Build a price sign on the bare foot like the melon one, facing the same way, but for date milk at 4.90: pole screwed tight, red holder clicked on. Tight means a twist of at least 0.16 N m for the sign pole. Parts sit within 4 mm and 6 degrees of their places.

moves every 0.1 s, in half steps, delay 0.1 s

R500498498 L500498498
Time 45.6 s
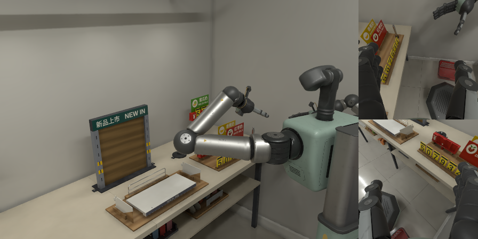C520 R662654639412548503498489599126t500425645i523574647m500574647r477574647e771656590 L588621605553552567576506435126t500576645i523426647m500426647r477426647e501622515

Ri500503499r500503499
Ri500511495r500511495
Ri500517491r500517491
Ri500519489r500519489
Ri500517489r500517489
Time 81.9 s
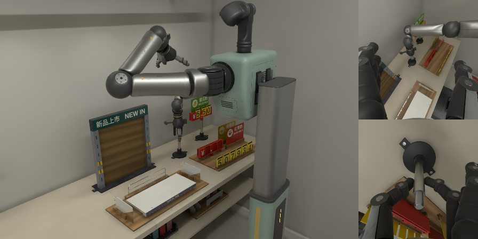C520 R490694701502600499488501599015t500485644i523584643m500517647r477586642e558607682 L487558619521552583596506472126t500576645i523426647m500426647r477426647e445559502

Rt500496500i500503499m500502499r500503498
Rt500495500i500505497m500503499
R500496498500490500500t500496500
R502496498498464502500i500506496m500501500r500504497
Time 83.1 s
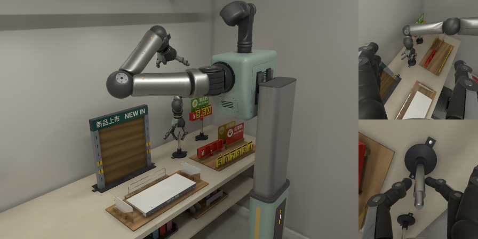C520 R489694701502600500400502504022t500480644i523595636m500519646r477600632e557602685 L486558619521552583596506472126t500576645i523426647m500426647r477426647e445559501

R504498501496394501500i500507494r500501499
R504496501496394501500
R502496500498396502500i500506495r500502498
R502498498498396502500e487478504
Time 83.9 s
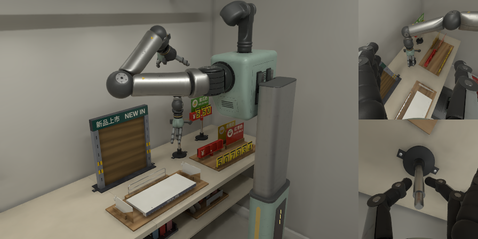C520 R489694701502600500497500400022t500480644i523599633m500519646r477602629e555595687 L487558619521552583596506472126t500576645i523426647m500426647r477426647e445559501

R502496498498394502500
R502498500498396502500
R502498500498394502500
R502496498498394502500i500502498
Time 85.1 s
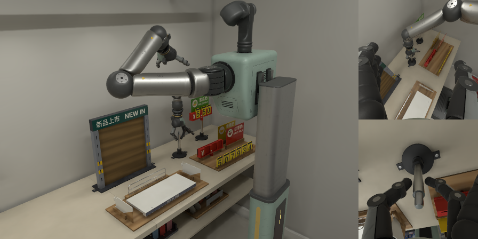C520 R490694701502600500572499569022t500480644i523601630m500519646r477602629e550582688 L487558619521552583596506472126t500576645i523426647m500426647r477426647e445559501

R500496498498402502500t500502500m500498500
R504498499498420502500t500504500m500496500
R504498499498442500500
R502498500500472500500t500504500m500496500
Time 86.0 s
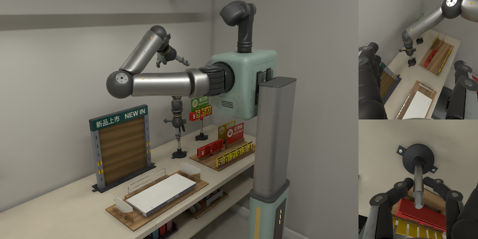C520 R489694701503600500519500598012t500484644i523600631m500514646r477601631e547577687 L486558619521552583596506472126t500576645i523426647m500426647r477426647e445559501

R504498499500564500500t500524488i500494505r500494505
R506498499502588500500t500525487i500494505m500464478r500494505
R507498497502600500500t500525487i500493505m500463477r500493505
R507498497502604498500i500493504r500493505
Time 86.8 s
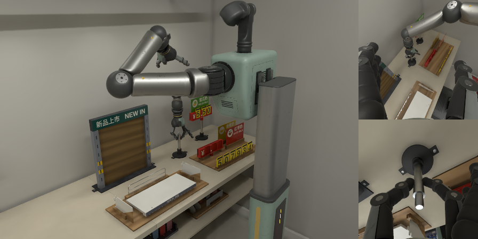C520 R489694701502600500600498509010t500485644i523586641m500513646r477586641e552587688 L487558619521552583596506472126t500576645i523426647m500426647r477426647e445559501

R505500495502604500500i500493504r500495503
R503500494502606498500
R503500494502606498500r500496502
R501500494502606498500r500498501
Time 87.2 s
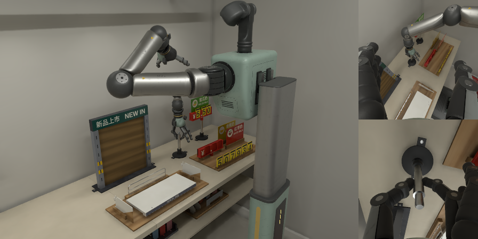C520 R490694701502600500577498436010t500485644i523579645m500513646r477581644e554591688 L487558619521552583596506472126t500576645i523426647m500426647r477426647e445559501

R501500496502606500500
R501500496504604501500
R501500496504604499500
R500502498502606498500
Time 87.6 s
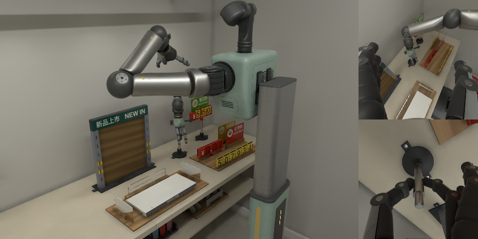C520 R490694701502600500509500400010t500486644i523578645m500513646r477579645e556596687 L487558619521552583596506472126t500576645i523426647m500426647r477426647e445559501

R500502498502606500500
R500502500504606499500
R502502500504604499500
R502502500504606499500
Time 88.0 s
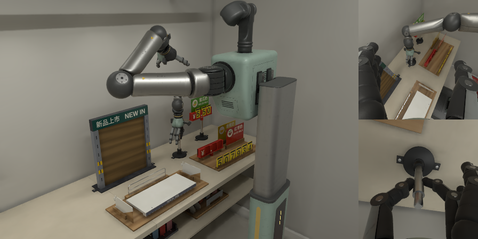C520 R490694700502600500428501430010t500485644i523578645m500513646r477579645e556599686 L487558619521552583596506472126t500576645i523426647m500426647r477426647e445559501

R504502503504604499500e495510491
R504502503504606499500
R506502503504606499500
R508502503504606499500
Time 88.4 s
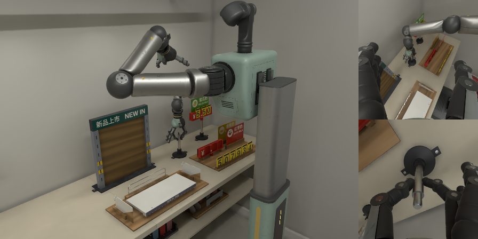C520 R489694700502600500400502502010t500485644i523578645m500513645r477579645e556602684 L486558619521552583596506472126t500576645i523426647m500426647r477426647e445559501

R508504503504606499500
R510504504502606498500
R512504502503606496500
R512504502503604496500
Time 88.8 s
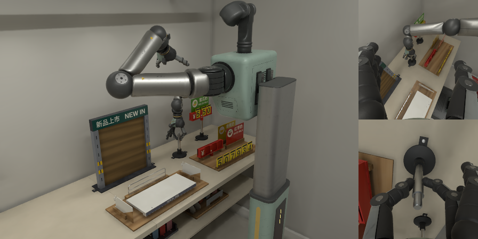C520 R488694700501600499424501565010t500486644i523578645m500514645r477579645e557605683 L486558619521552583596506472126t500576645i523426647m500426647r477426647e445559501

R512504500505598497500t500515493m500475488
R514504500503582496500t500503499m500495499
R514504498500560498500t500499500m500499500
R514504498500530498500t500499500m500499500
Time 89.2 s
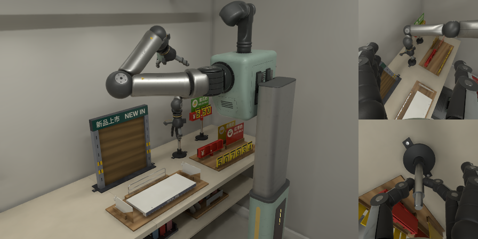C520 R488694701502600499484501599014t500485644i523578645m500516647r477579645e557607682 L486558619521552583596506472126t500576645i523426647m500426647r477426647e445559502

Rt500499500m500499499
Rt500499500m500499499
Rt500497500m500501499
hold
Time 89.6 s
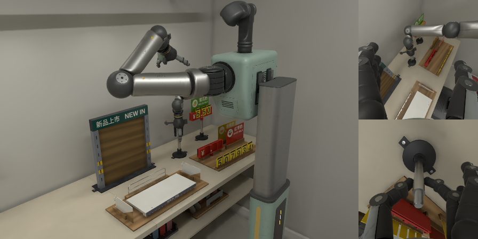C520 R490695701503600499488501599015t500484644i523578645m500517646r477579645e557608681 L487558619521552583596507472126t500576645i523426647m500426647r477426647e445559502

Rt500499500
R501498496
R499498496
hold
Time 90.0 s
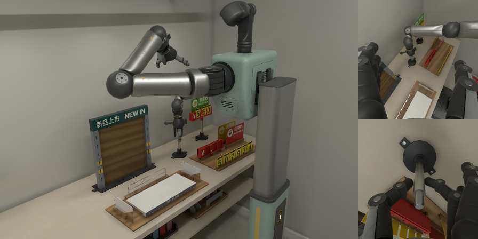C520 R489695701503600499488501599019t500482644i523578645m500519646r477579645e557608681 L487558619521552583596506472126t500576645i523426647m500426647r477426647e445559501

Rm500498499
hold
Rm500497499
R502496498500488502500
R502496498500462502500
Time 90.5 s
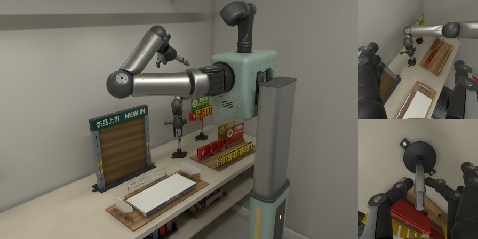C520 R489694701502600499485501599019t500482644i523578645m500519646r477579645e557608681 L486558619521552583596506472126t500576645i523426647m500426647r477426647e445559501

R504498499498434502500m500496500
R502498498498412502500e489480506
R502498498498400502500
R504496499496396501500
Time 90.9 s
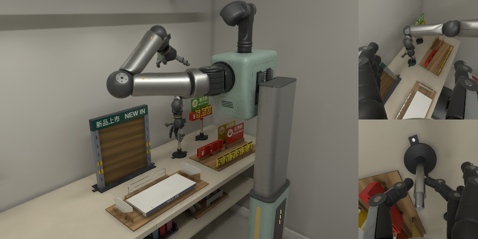C520 R489695700502600500431501572018t500482644i523578645m500518646r477579645e557605683 L487558619521552583596506472126t500576645i523426647m500426647r477426647e445559501

R504496499496394499500m500496499
R504498501498394502500m500496498
R502498500498394502500
R504496501496396501500
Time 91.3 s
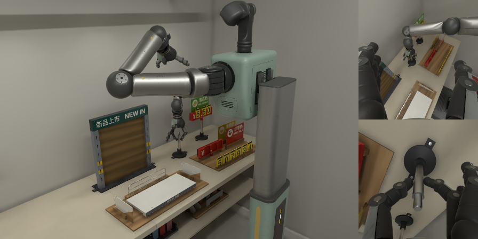C520 R489695700502600500400502501016t500482644i523578645m500516646r477579645e556602684 L486558619521552583596506472126t500576645i523426647m500426647r477426647e445559501

R504496499496396501500
R502498500498396502500
R502498500498396502500
R502496500498394502500m500499500
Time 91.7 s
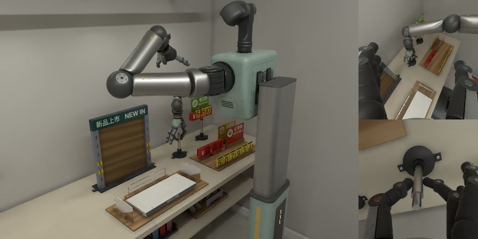C520 R489695700502600500428501430016t500482644i523578645m500515645r477579645e556599686 L487558619521552583596506472126t500576645i523426647m500426647r477426647e445559501

R502496500498394502500m500500501
R502498498496394501500
R500498498496396499500
R500498498498394502500t500501499m500501500
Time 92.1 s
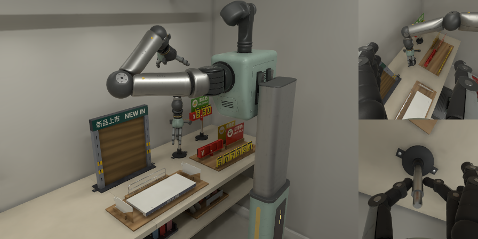C520 R489695700502600499499499400016t500482644i523578645m500516646r477579645e554596686 L487558619521552583596506472126t500576645i523426647m500426647r477426647e445559501

R500496500498396502500
R504496501498394502500
R502496498498394502500
R504498499498396502500
